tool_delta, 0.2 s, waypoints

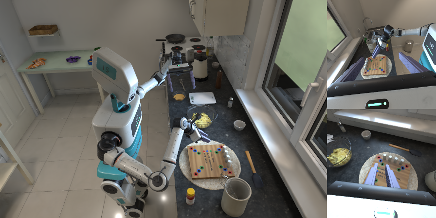R 218 918 901, 63 73 29, 28 13 -95, 28. L 91 707 1131, 13 43 -89, -99 4 -13, 128. Base. Camera 2019, -2 61 79, 100 4 0

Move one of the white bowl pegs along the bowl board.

R516496553482494508500 L500500500500500500500 B500500500
